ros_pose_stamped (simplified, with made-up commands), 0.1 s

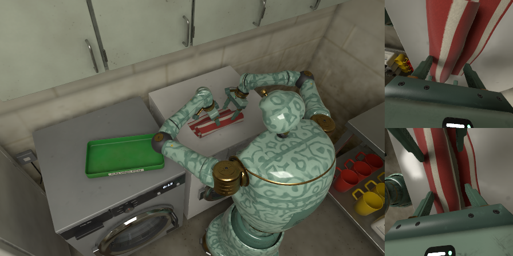R 478 -73 72, 2 37 -93, 100 -5 0, 74. L 481 21 73, -3 -38 -92, 100 -4 -1, 74. Base. Camera -198 601 1105, 51 -34 -79, -50 -87 5
right_pose: {position: {x: 0.4776, y: -0.0729, z: 0.0724}, orientation: {x: -0.711, y: -0.677, z: -0.137, w: 0.132}}
right_gripper: {position: 0.0739}
left_pose: {position: {x: 0.4814, y: 0.0207, z: 0.0728}, orientation: {x: 0.708, y: 0.679, z: -0.143, w: 0.130}}
left_gripper: {position: 0.0739}
base: {forward: 0.0000, left: 0.0000, turn_left: 0.000}

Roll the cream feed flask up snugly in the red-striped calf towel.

right_pose: {position: {x: 0.5111, y: -0.0746, z: 0.0788}, orientation: {x: -0.711, y: -0.677, z: -0.139, w: 0.131}}
right_gripper: {position: 0.0738}
left_pose: {position: {x: 0.5154, y: 0.0203, z: 0.0782}, orientation: {x: 0.708, y: 0.678, z: -0.141, w: 0.136}}
left_gripper: {position: 0.0737}
base: {forward: 0.0001, left: 0.0000, turn_left: 0.000}
